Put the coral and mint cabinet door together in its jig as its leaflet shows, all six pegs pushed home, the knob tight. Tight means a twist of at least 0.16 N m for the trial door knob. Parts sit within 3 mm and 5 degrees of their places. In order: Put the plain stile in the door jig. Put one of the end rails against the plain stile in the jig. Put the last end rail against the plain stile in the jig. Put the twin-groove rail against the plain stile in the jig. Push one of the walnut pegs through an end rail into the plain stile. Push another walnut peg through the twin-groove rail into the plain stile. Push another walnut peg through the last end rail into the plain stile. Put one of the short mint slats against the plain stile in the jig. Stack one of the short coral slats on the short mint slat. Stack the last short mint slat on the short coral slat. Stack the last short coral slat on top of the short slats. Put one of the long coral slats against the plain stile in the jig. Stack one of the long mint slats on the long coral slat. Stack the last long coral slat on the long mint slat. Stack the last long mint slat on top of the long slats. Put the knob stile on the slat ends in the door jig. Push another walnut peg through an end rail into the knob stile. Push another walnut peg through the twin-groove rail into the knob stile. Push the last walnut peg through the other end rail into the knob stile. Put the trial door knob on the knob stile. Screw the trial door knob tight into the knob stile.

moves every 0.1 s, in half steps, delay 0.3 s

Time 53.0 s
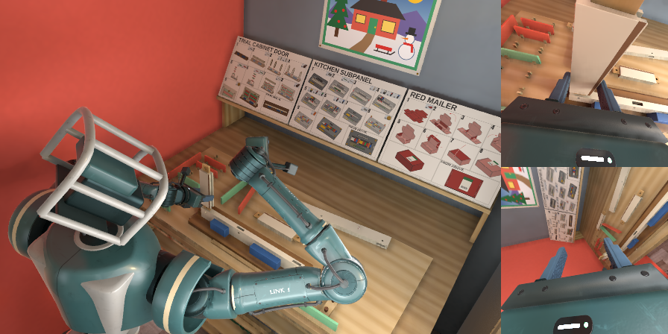C537 R516656469522551583505585447070e552665379 L466753537551554566579501438049e365709508

hold
hold
L501506502500500500500
hold
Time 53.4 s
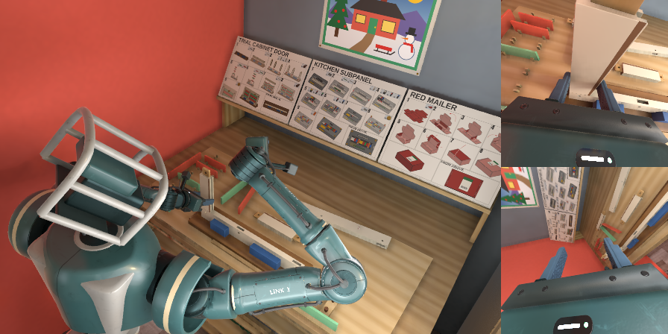C537 R516656469522551583505585447070e552665379 L466755537551554567579501438049e365710508

L501506502500500500517
hold
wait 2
L497498495
L485490479
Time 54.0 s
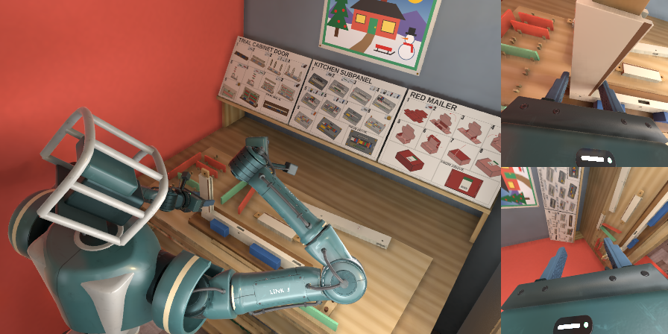C537 R516656469522551583505585447070e552665379 L466756538551554567579501438066e365710508

L470482462
L460472452
L459468450498500501500e468484496
L460480452489498509500e477476501
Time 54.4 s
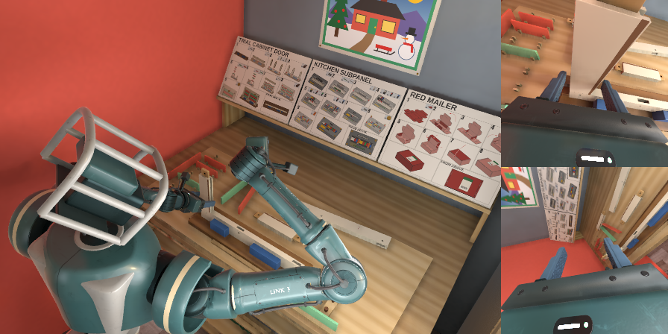C537 R516656469522551583505585447070e552665379 L464755535551554567579501438066e362710508

L463500457480498517500e486474504
L463514462475498522500
L465518462472498523500
L467518465472498525500
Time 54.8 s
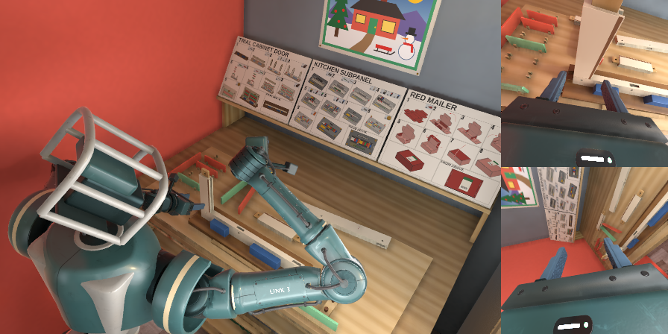C537 R516656469522551583505585447070e552665379 L454750523548562563579501439066e356706508

L467518465472498525500
L467518463472498523500
L467516463473498521500
L465516464472498523500
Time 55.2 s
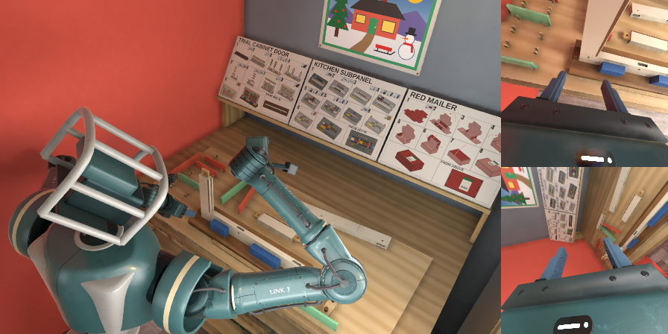C537 R516656469522551583505585447070e552665379 L447754517536578551580503439066e356702508

L467516465472498523500e505488504
L471514466475498520500e505488504
L473510471478498516500
L484506483486498511500
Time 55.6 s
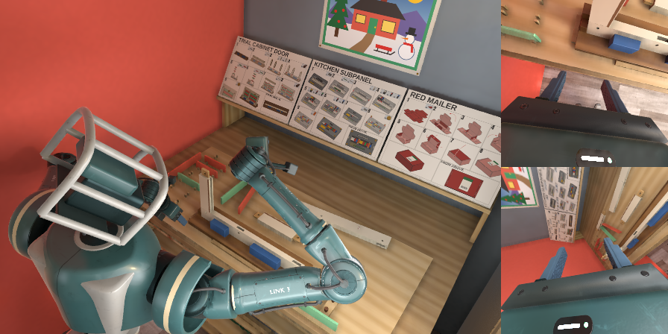C537 R516656469522551583505585447070e552665379 L439758508519593531580504440066e356700509

hold
L500500500
hold
B502500500
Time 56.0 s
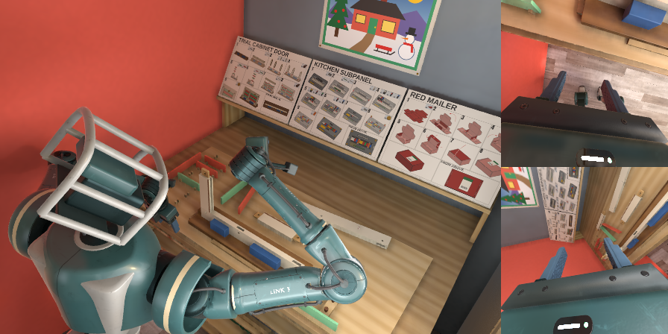C537 R516656469522551583505585447070e552665379 L436759504511597522580504440066e357699509

B509503500
B523508501
B537514501
B547518501
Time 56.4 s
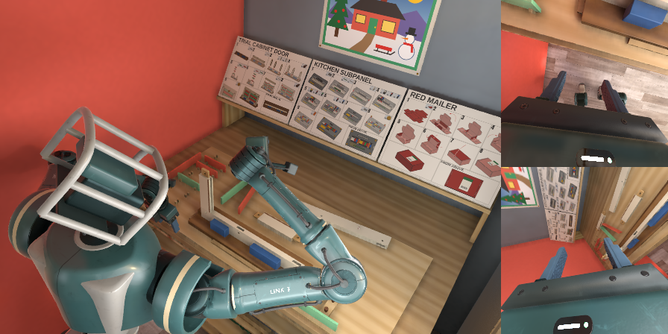C537 R516656470522551583505585447070e552665381 L436759505511597522580504440066e357699510

B549519501
B543516501
B531511501
B516506500
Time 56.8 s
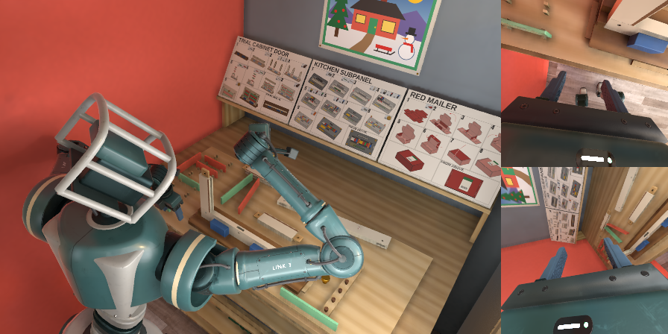C537 R518656493522551583505584447070e554665400 L438759528511597522580504441066e359699529

hold
hold
hold
hold
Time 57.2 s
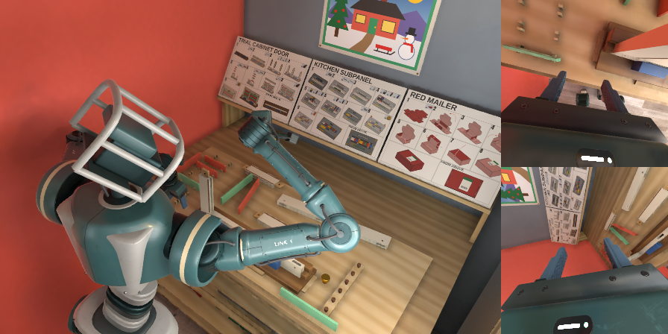C537 R519656500522551583505584447070e555665410 L439759534511597522580504441066e360699539

hold
hold
R494496519511494497500
R488494538525488495500
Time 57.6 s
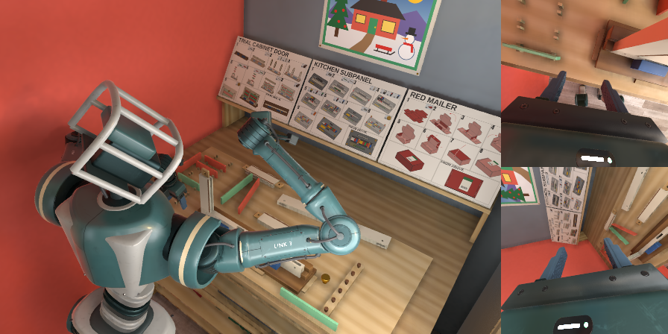C537 R519656499522551583505585447070e555665409 L438759534511597522580504441066e360699538

R486492548529484494500
R486490546531482493500
R488488547534482491500
R491490543534484491500
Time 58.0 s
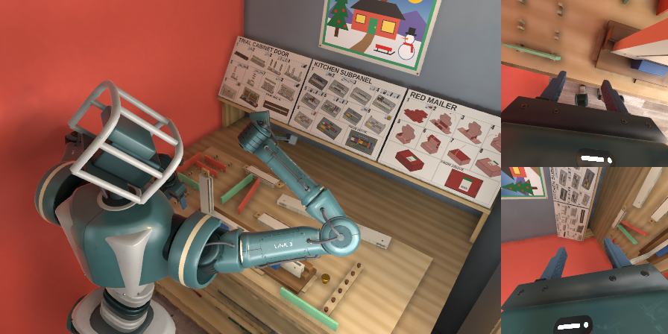C537 R517655506517538591511591460070e556668410 L438759534511597522580504441066e360699538

R493490544533484489500
R496490541533484487500
R499492537531486486500
R500494535530486484500
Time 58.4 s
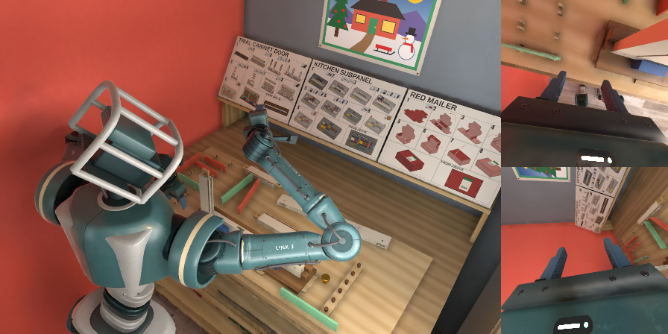C537 R515652517506511599524596488070e557674410 L438759534511597522580504441066e360699538

R500496534530486482500
R501502532529488480500
R500506529526488475500
R498508529525488474500
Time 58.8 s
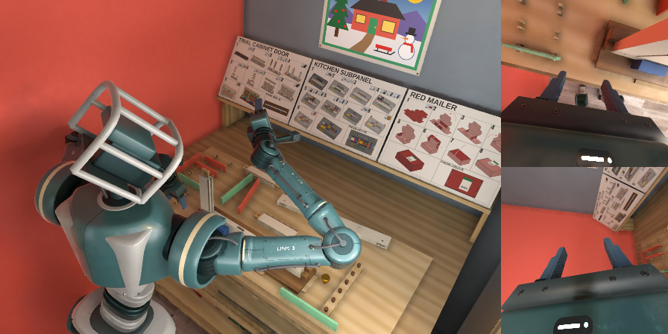C537 R515651523497491600535593509070e558680411 L438759534511597522580504441066e360699538

R498514527523488473500
R496520526519490470500
R492526525516490467500
R491532524514490467500
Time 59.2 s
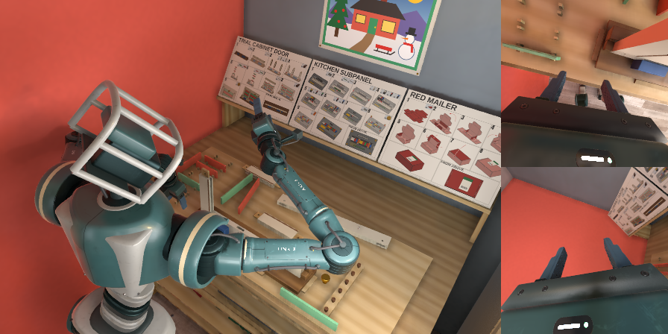C537 R515654530484475595552580530070e558687414 L438759534511597522580504441066e360699538

R491540522512488466500
R491546522510488466500
R491552522506488466500
R489556522504490466500
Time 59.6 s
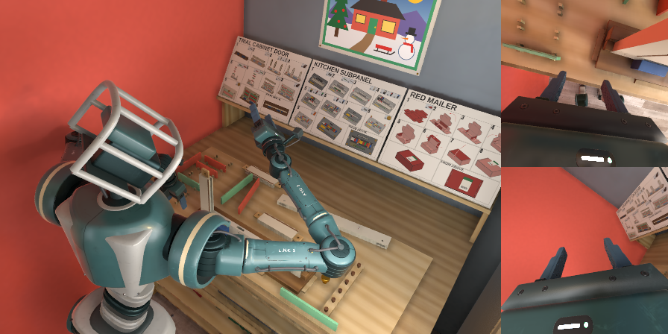C537 R513662535469472591567561542070e558696418 L438759534511597522580504441066e360699538

R489560522502490465500
R489568522500488465500
R492574520498488466500
R494578519496488465500
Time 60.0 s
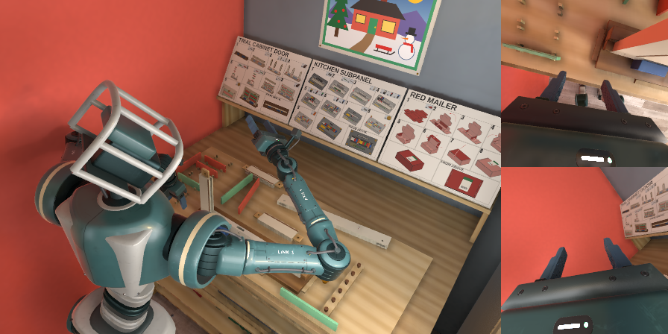C537 R511673540457478588576543548070e556702422 L438759534511597522580504441066e360699538

R497582518494488465500
R497584516491488466500
R500588513490488465500
R505590510490488465500
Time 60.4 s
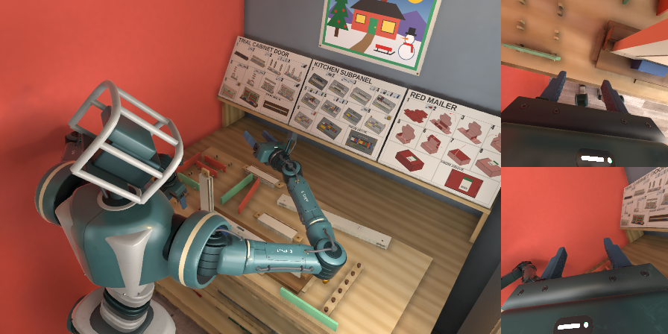C537 R510692544444496583580522555070e555705425 L438759534511597522580504441066e360699538

R508592509487488467500
R509594505485490468500
R512596502483490468500
R515596498482490470500
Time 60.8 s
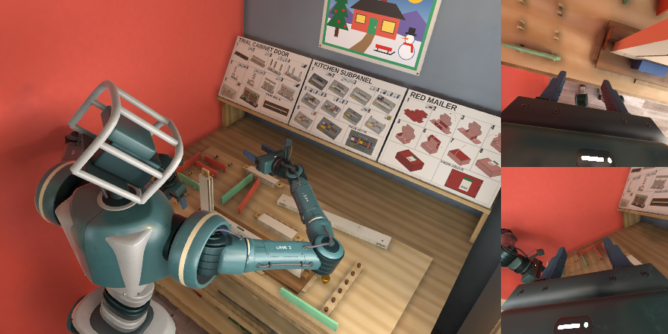C537 R511709546439515578579509561070e554705429 L438759534511597522580504441066e360699538

R520594496482490470500
R523594492480488471500
R524592489478488470500
R526592485478490470500
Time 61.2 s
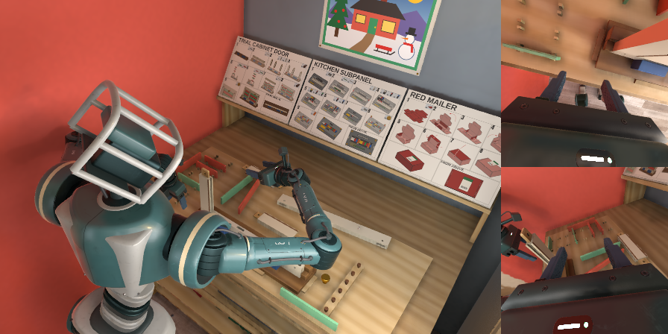C537 R514730546439539569575500566070e553704433 L438759534511597522580504441066e360699538

R529590481477492472500
R532586478475492474500
R533584472475490474500
R532580470474490475500
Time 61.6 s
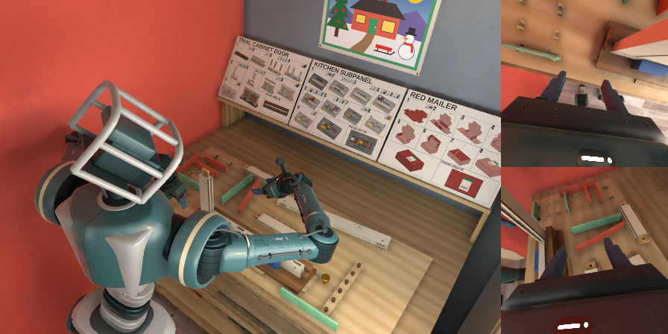C537 R521752542446565554568496573070e552704438 L438759534511597522580504441066e360699538

R532574470476492476500e492490525
R529560473479494479500e494490521
R518534482487496488500e495500509
Re498500506
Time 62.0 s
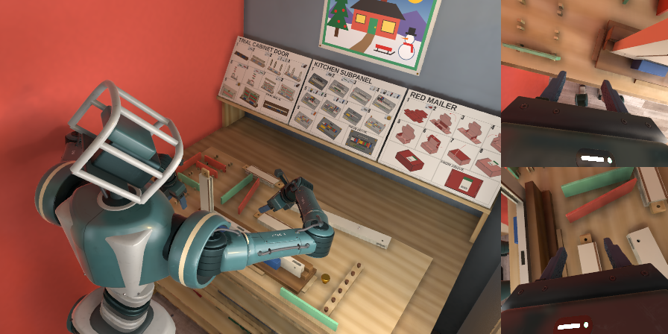C537 R527768535456582537563499578070e550703442 L438759534511597522580504441066e360699538

hold
hold
hold
hold
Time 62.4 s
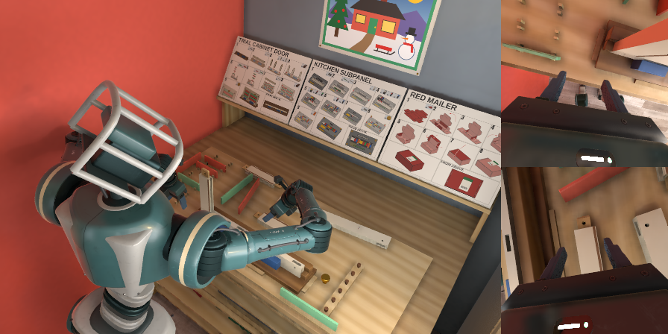C537 R529771534458585533562500579070e550703444 L438759534511597522580504441066e360700538

R504520499500502500500
R509540498498504499500
R509546497
R506540500500502500500
R502534501
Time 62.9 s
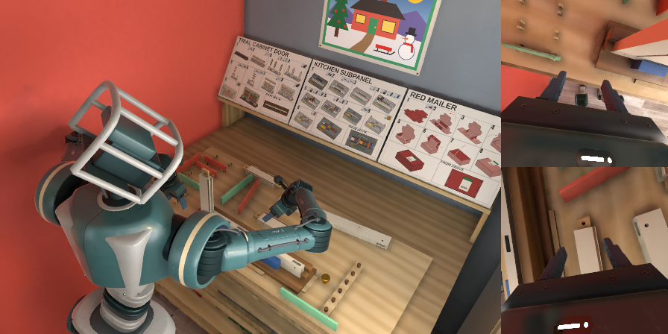C537 R530775534459585533563500578070e549705444 L438759534511597522580504441066e360699538

R500530500
R500518500
hold
hold
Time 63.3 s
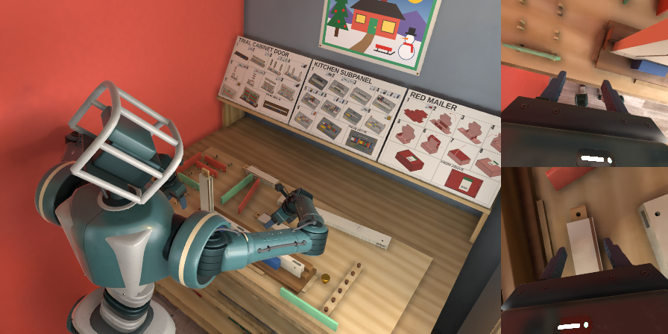C537 R530783534459585533564500577070e547709446 L438759534511597522580504441066e360699538

R502500501500500500460
R502500501500500500460
R500500500500500500460
R498500499500500500460
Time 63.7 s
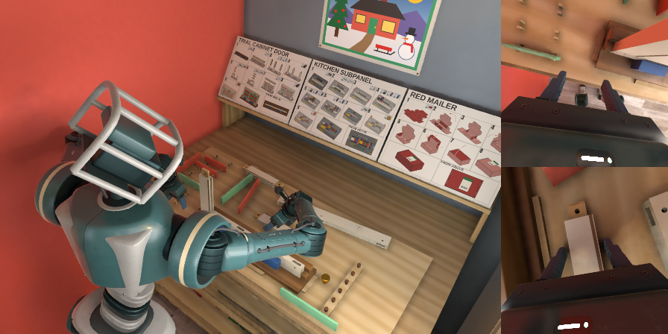C537 R530784534459585533564500577070e547709446 L438759534511597522580504441066e360699538

R501500498500500500460
R501500498500500500490
R500496500500500500490
R500484500500500500490
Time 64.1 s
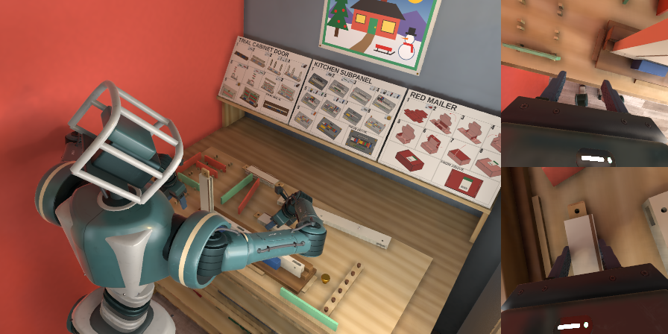C537 R530784533459585533564500577049e547709446 L438759534511597522580504441066e360699538

R500466500
R500444500
R500434500
R500454500
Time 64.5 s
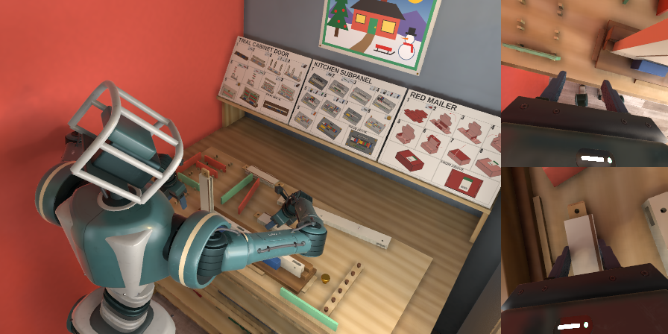C537 R530780533459585533564500577049e548708445 L438759534511597522580504441066e360699538

hold
R500498500500500500500
hold
R500496500
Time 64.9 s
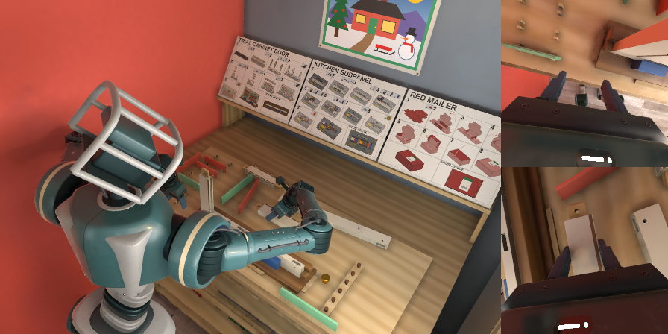C537 R530771533459585533564500577049e550703443 L438759534511597522580504441066e360699538

R500474500
R502452501
R502440501
R500446500
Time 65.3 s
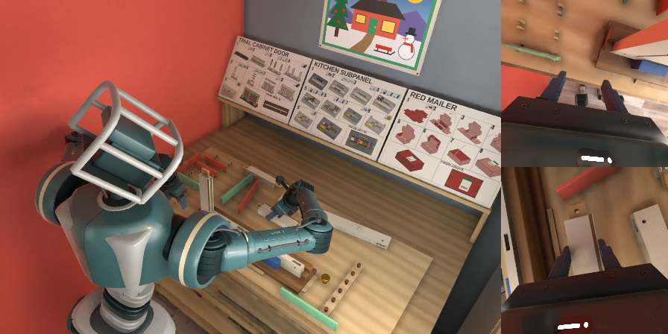C537 R530769533459585533564500577049e551702443 L438759534511597522580504441066e360699538

R500468500
hold
hold
R500500500
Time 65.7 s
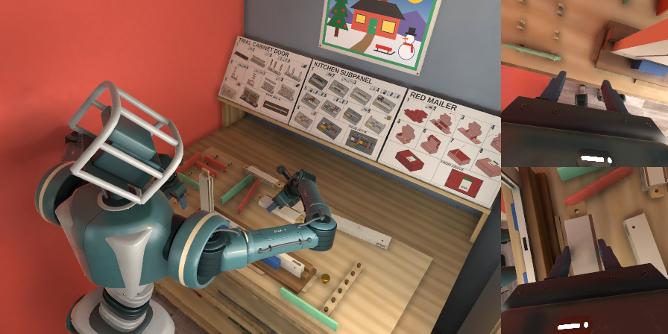C537 R531759533459585533564500577049e552698441 L438759534511597522580504441066e360699538

B499500499
B491500493
B477501482
B461503469
B450505459
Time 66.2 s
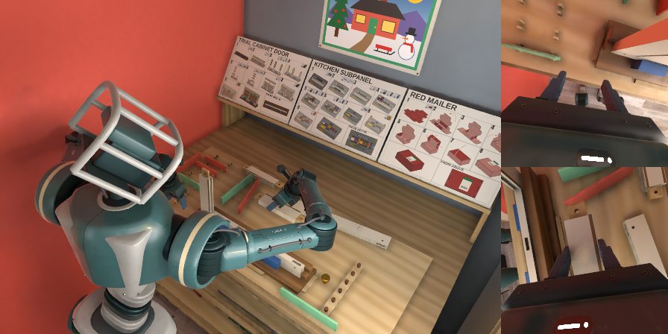C537 R531759532459585533564501577049e552698440 L439759533511597522580504440066e360699538

B445505455
B445505455
B452504460
B462504468
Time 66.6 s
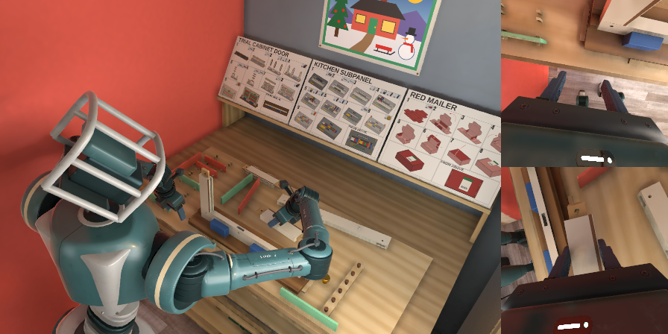C537 R531759503463585538572500569049e542698409 L440759514514597520573504432066e362699528

B478502481
hold
hold
hold
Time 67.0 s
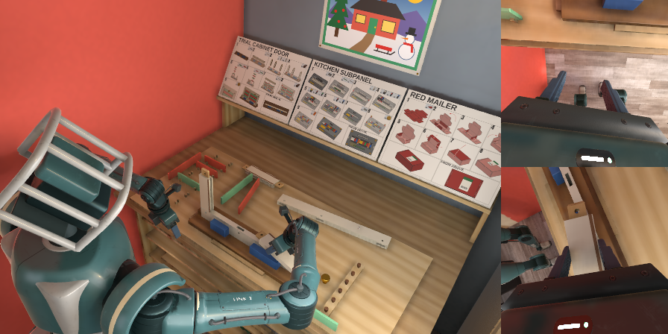C537 R528758477468585542579500561049e530698383 L439759497516597519566504425066e363699519

hold
hold
hold
hold
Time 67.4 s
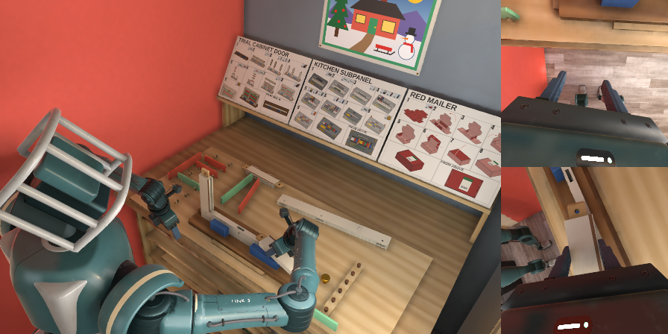C537 R529759478467585541579500562049e530698384 L439759498516597519566504425066e363699519

R498490512504510507500
R497480524508522515500
R497476530511528520500
R496472532511530520500
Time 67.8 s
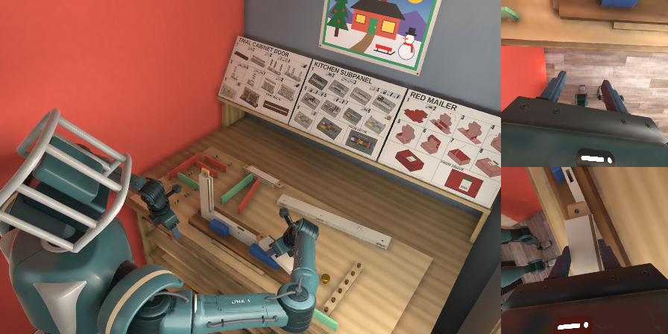C537 R529758479467584543580501560049e530698383 L439759498516597519566504425066e363699519

R497470530510530522500
R496470528510528524500
R494472525510528524500
R494472525509528526500
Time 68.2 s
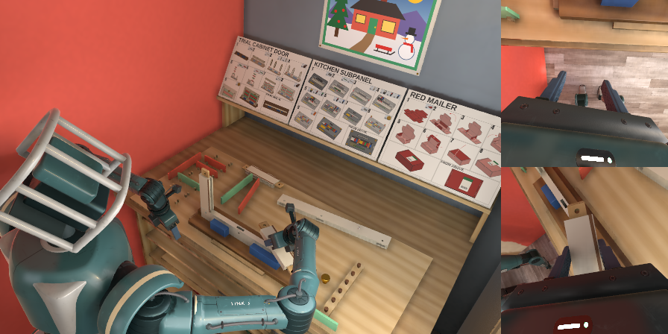C537 R528752486466574558591512539049e530699382 L439759498516597519566504425066e363699519

R495470524511526526500
R496470522509526526500
R495470517508526528500
R495470517508524530500
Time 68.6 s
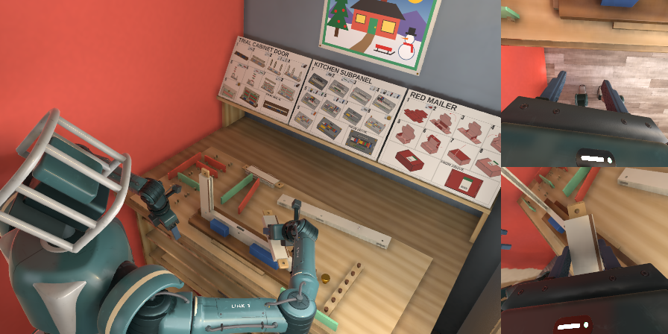C537 R527746492466562570594527522049e530700381 L439759498516597519566504425066e363699519

R495472515508524530500
R496472513506524529500
R497472511506522529500
R495474511506522529500
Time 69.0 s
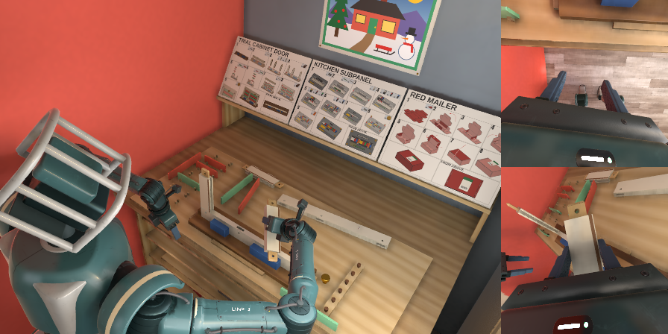C537 R526740495468551580589546507049e530701379 L439759498516597519566504425066e363699519

R497476510505522531500
R498476508505520533500
R498476506505520533500
R498478506505520531500
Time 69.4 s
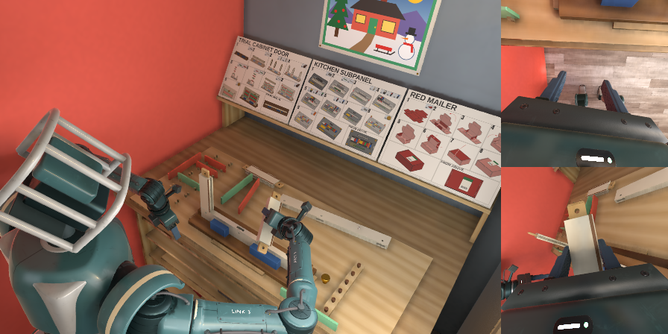C537 R525735497471542586578562496049e531702376 L439759498516597519566504425066e363699519

R499480504505520531500
R499480502505520533500
R500484500503518532500
R500484500502518534500
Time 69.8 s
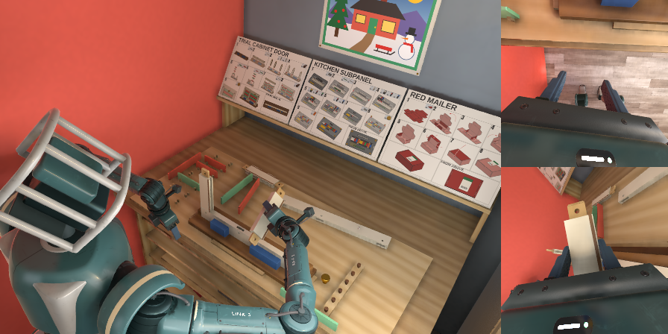C537 R525730499476531592560579489049e531702374 L439759498516597519566504425066e363699519

R502484501502518534500
R502486499502518534500
R502490499503518532500
R505490497502518534500
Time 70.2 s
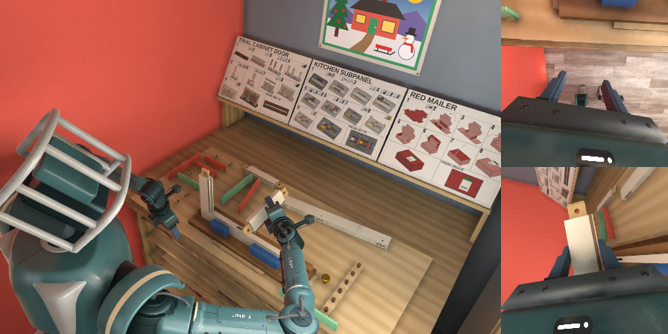C537 R525726499482524596536592484049e531702372 L439759498516597519566504425066e363699519

R506490495502518534500
R506494495500518534500
R504496495500518534500
R506496493501518532500
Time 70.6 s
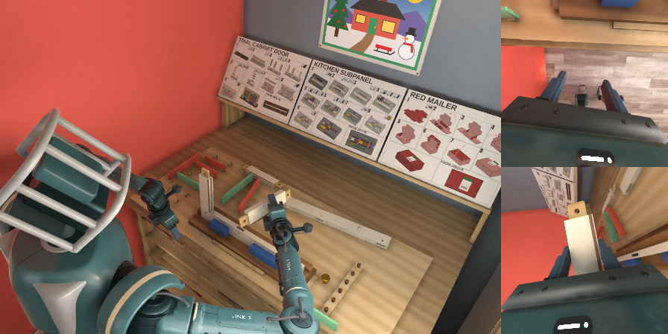C537 R526724498490518598510598483049e531701370 L439759498516597519566504425066e363699519

R507500492500516534500
R509500492502516534500
R509502492500518534500
R509504490500518534500
